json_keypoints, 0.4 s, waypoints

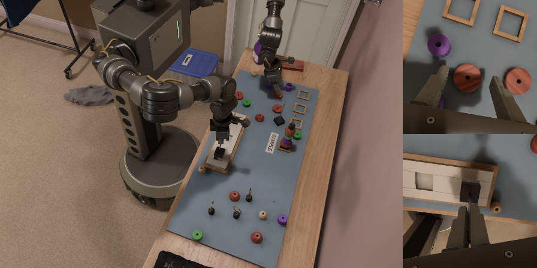R 498 -191 164, 0 0 -100, 52 -86 -1, 4. L 559 278 73, 41 11 -91, 26 -97 0, 58. Camera 825 -878 1236, -31 51 -81, 86 52 0
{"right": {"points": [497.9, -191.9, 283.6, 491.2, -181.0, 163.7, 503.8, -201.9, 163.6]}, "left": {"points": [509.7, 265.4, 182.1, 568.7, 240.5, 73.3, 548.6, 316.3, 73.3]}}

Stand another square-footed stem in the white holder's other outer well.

{"right": {"points": [488.6, -186.0, 276.4, 488.1, -181.2, 156.1, 498.4, -198.3, 157.0]}, "left": {"points": [510.0, 264.5, 182.2, 568.7, 240.2, 73.1, 547.7, 315.8, 73.1]}}
